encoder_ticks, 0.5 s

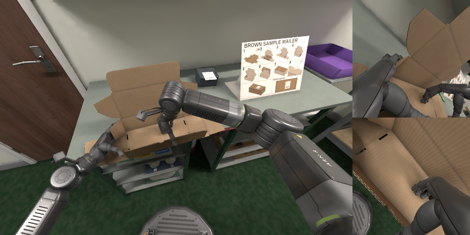R joints 75 10 -77 94 64 -91 45, 405 58 884, -33 -23 -91, 75 53 -40, 93, tips 15 -10 123, 18 102 125, 4 96 125, -12 94 122, -28 94 107. L joints -24 32 11 121 111 -26 13, 380 221 909, 33 -94 -1, -94 -33 1, 96, tips 35 39 103, 21 -131 106, 4 -135 107, -13 -134 102, -30 -125 83. Torso joints 270. Base. Head 3 45. Camera 94 7 1358, 66 4 -75, 6 -100 0
2905,2156,1175,3118,2773,1008,2558,93,15,-10,123,18,102,125,4,96,125,-12,94,122,-28,94,107,1778,2408,2168,3420,3310,1747,2195,96,35,39,103,21,-131,106,4,-135,107,-13,-134,102,-30,-125,83,270,0,0,2048,2084,2563

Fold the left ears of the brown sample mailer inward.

2907,2155,1178,3112,2776,1006,2553,96,15,-12,123,22,107,124,4,107,125,-12,107,121,-28,104,102,1781,2422,2164,3421,3308,1756,2200,96,14,41,99,19,-122,111,4,-131,108,-13,-131,104,-31,-125,83,268,0,0,2047,2084,2563
